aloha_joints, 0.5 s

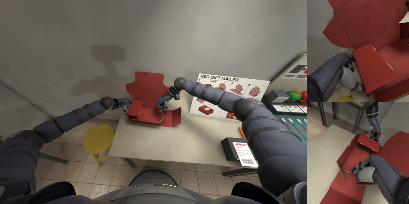R joints 68 28 -84 74 101 -65 -38, 524 -65 870, -26 -10 -96, 15 98 -14, 0, tips 34 65 102, 20 43 63, 5 41 64, -10 37 58, -22 38 54. L joints 45 47 -66 96 42 -47 48, 567 176 831, -4 -21 -98, -99 16 0, 56, tips 15 2 124, 15 -95 126, 6 -43 74, -10 -41 66, -22 -39 60. Torso joints 735. Base. Head 0 50. Camera 127 0 1442, 64 0 -77, 0 -100 0
[0.781, 0.814, -1.155, 1.677, 0.736, -0.815, 0.835, 0.58, 0.015, 0.002, 0.124, 0.015, -0.095, 0.126, 0.006, -0.043, 0.074, -0.010, -0.041, 0.066, -0.022, -0.039, 0.060, 1.185, 0.481, -1.458, 1.290, 1.762, -1.136, -0.662, 0.00, 0.034, 0.065, 0.102, 0.020, 0.043, 0.063, 0.005, 0.041, 0.064, -0.010, 0.037, 0.058, -0.022, 0.038, 0.054, 0.735, 0.000, 0.000, 0.000, 0.002, 0.874]

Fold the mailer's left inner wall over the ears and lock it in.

[0.717, 0.740, -1.125, 1.777, 0.520, -0.971, 1.078, 0.58, 0.015, 0.002, 0.124, 0.015, -0.095, 0.126, 0.006, -0.043, 0.074, -0.010, -0.041, 0.066, -0.021, -0.039, 0.059, 1.185, 0.481, -1.458, 1.290, 1.762, -1.136, -0.662, 0.00, 0.034, 0.065, 0.102, 0.020, 0.042, 0.063, 0.005, 0.040, 0.064, -0.010, 0.037, 0.059, -0.022, 0.037, 0.055, 0.735, 0.000, 0.000, 0.000, 0.003, 0.872]
